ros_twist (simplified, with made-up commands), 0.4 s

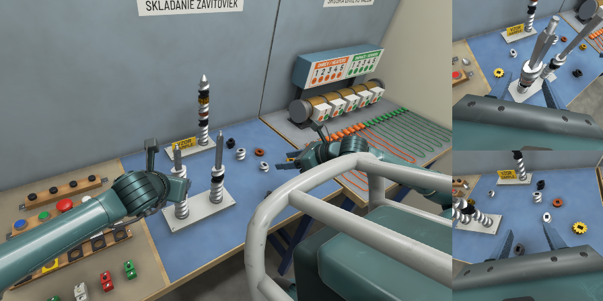R 449 -292 145, 71 29 -64, 38 -93 0, 62. L 473 62 189, 58 -48 -66, -64 -77 0, 63. Base. Camera 61 175 651, 65 -41 -64, -48 -87 7

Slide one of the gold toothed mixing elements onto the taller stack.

right_twist: {linear: {x: 0.000, y: 0.000, z: 0.000}, angular: {x: 0.00, y: 0.00, z: 0.00}}
right_gripper: {position: 0.062}
left_twist: {linear: {x: 0.033, y: 0.119, z: -0.083}, angular: {x: -0.02, y: 0.01, z: -0.31}}
left_gripper: {position: 0.063}
cmd_vel: {linear: {x: 0.000, y: 0.000}, angular: {z: 0.000}}
